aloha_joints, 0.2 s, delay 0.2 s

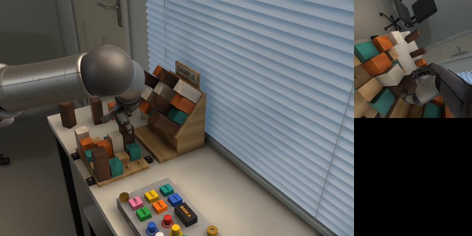R joints 118 48 41 121 -71 -19 -41, 419 -47 821, 20 0 -98, 4 100 1, 36, tips 12 14 104, 20 63 105, 5 63 106, -8 37 47. Torso joints 706. Base. Camera 53 -878 1390, 48 71 -51, 83 -56 0
[2.052, 0.829, 0.715, 2.107, -1.234, -0.340, -0.716, 0.45, 0.012, 0.014, 0.104, 0.020, 0.063, 0.105, 0.005, 0.063, 0.106, -0.008, 0.037, 0.047, 0.706, 0.000, 0.000, 0.000]

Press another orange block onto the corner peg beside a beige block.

[2.165, 0.885, 0.774, 2.145, -1.132, -0.471, -0.734, 0.54, 0.013, 0.011, 0.104, 0.020, 0.067, 0.105, 0.005, 0.068, 0.106, -0.008, 0.034, 0.054, 0.706, 0.000, 0.000, 0.000]
